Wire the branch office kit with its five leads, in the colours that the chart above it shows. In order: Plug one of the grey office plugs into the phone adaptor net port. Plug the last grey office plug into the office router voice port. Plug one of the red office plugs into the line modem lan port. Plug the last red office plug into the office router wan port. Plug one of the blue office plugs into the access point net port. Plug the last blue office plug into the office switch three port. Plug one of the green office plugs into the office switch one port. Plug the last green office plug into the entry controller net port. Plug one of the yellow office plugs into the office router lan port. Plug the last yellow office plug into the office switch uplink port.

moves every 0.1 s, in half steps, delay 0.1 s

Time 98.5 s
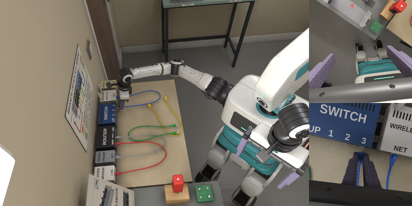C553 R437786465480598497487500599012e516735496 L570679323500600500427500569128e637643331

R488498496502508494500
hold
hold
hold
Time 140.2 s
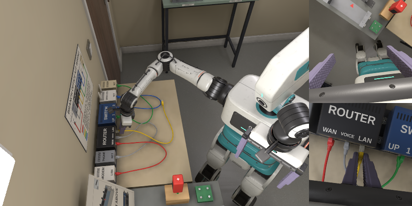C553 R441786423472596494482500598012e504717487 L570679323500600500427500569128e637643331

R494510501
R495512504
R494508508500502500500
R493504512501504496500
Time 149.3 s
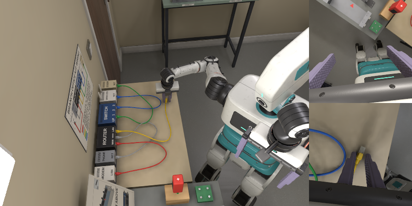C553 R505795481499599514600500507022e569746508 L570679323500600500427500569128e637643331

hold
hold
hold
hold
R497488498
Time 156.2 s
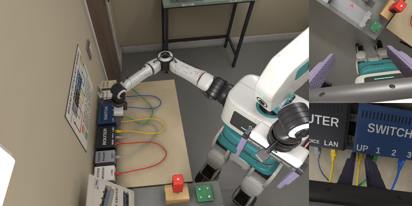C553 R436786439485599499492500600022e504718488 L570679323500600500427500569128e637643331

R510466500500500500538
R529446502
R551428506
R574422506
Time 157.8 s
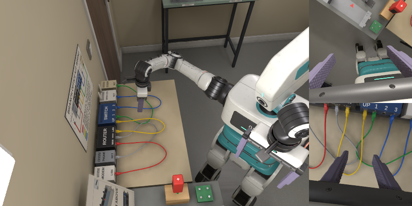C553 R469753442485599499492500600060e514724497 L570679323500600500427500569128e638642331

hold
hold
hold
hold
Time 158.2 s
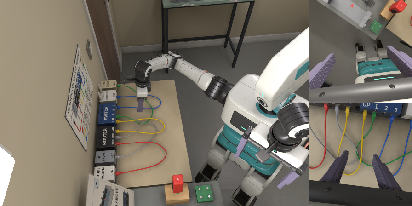C553 R468753442485599499492500600060e514724497 L570679323500600500427500569128e638642331

hold
hold
hold
hold
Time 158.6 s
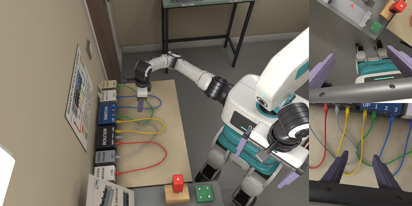C553 R468753441485599499492500600060e514724497 L570679323500600500427500569128e638642331

done
